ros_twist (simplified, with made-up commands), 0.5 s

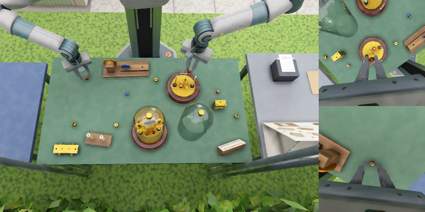R 355 -376 41, 1 1 -100, 31 -95 -1, 40. L 480 166 208, 10 -8 -99, -60 -80 0, 18. Base. Camera 987 -84 1189, -33 8 -94, 14 99 3

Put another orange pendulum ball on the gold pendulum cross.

right_twist: {linear: {x: 0.001, y: 0.000, z: 0.000}, angular: {x: 0.00, y: 0.00, z: 0.00}}
right_gripper: {position: 0.040}
left_twist: {linear: {x: -0.012, y: 0.013, z: -0.159}, angular: {x: 0.01, y: 0.00, z: -0.11}}
left_gripper: {position: 0.000}
cmd_vel: {linear: {x: 0.000, y: 0.000}, angular: {z: 0.000}}
